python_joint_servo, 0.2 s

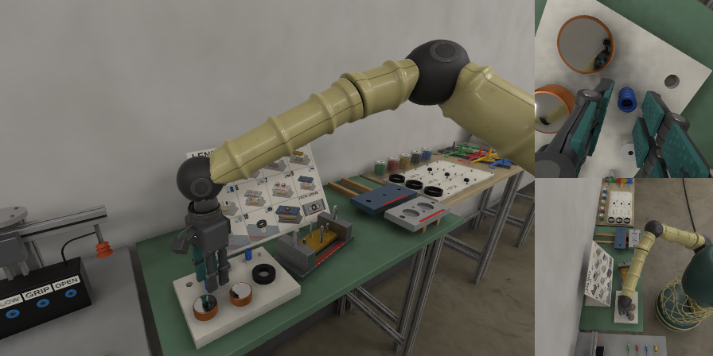R joints 123 -3 58 84 -50 -66 -29, 708 246 55, 1 0 -100, 99 13 1, 32. Torso joints 507. Camera 264 410 475, 75 -54 -38, -59 -81 -2
arm.servo_j([2.149, -0.060, 1.010, 1.459, -0.866, -1.144, -0.507])
arm.gripper.move(0.032)
torso.move(0.507)

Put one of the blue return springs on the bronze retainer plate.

arm.gripper.move(0.008)
